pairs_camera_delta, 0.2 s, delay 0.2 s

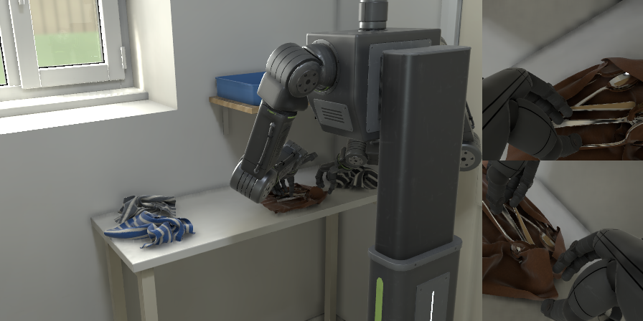R 278 90 1706, -6 88 47, -52 -42 74, 30, tips 13 18 105, 20 60 105, 5 60 105, -8 34 55, -18 33 50. L 154 104 1708, 23 87 44, 54 26 -80, 20, tips 13 -23 104, 18 -56 105, 3 -56 105, -11 -57 102, -24 -59 92. Base. Camera 1420, -3 -96 -29

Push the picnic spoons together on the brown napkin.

R: position x=+0 y=+0 z=+0 thumb thumb_x=+0 thumb_y=+0 thumb_z=+0 index index_x=-1 index_y=+0 index_z=+1 middle middle_x=+0 middle_y=-1 middle_z=+0 ring ring_x=+0 ring_y=+0 ring_z=+1 little little_x=+0 little_y=+0 little_z=+0 | L: position x=+0 y=+4 z=+1 rotation rx=+0.1 ry=-0.2 rz=+0.1 grip=+2 thumb thumb_x=+0 thumb_y=+2 thumb_z=+0 index index_x=+0 index_y=-1 index_z=+0 middle middle_x=+0 middle_y=-1 middle_z=-1 ring ring_x=+0 ring_y=+0 ring_z=+0 little little_x=+0 little_y=+0 little_z=+0 | base forward=+0 left=+0 turn_left=+0.0
